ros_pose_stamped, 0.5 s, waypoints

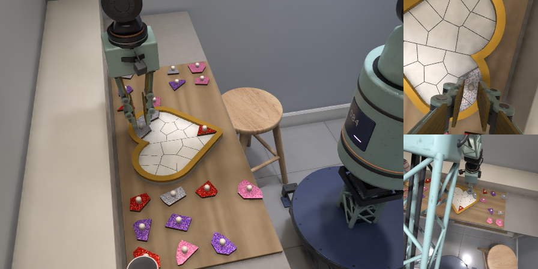R 764 -69 74, 0 0 -100, 100 7 0, 24. Base. Camera 772 752 783, -15 -70 -70, -98 22 -1
pose: {position: {x: 0.7639, y: -0.0692, z: 0.0735}, orientation: {x: 0.681, y: 0.733, z: 0.001, w: 0.002}}
gripper: {position: 0.0240}
base: {forward: 0.0000, left: 0.0000, turn_left: 0.000}

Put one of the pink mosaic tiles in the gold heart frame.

pose: {position: {x: 0.6336, y: 0.0785, z: 0.0864}, orientation: {x: 0.684, y: 0.729, z: -0.001, w: -0.001}}
base: {forward: 0.0000, left: 0.0002, turn_left: 0.000}
